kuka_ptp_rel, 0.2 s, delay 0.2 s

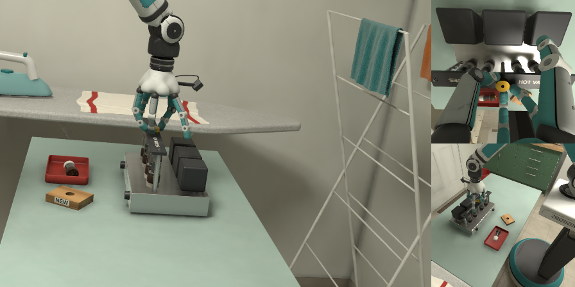R joints -28 37 98 0 45 166, 552 268 180, 0 0 -100, -74 -67 0, 28, tips 0 -23 146, 90 -29 145, 12 17 146, -12 18 147, -90 -29 145. Torso joints 765. Camera 481 -1260 603, 15 95 -28, 98 -11 14

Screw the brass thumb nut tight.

PTP_REL {A1 -0.09, A2 0.07, A3 -0.12, A4 -0.08, A5 0.14, A6 -8.09}
GRIP(33.2)
SET_index({index_x 5.0, index_y -1.6, index_z -4.3})
SET_middle({middle_x 0.9, middle_y 0.7, middle_z 0.2})
SET_little({little_x -4.6, little_y -1.7, little_z -3.4})
